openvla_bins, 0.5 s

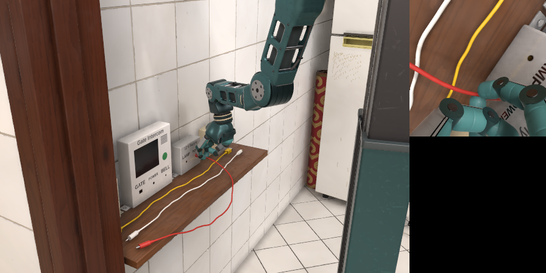R 3 71 1390, -40 74 55, -76 -60 26, 15, tips 0 29 107, 8 5 147, -8 5 147. Base. Camera 611, -1 -93 -36

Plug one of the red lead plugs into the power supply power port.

142 135 121 128 128 128 31 128 128 128 128 128 128 128 128 128 129 128 128
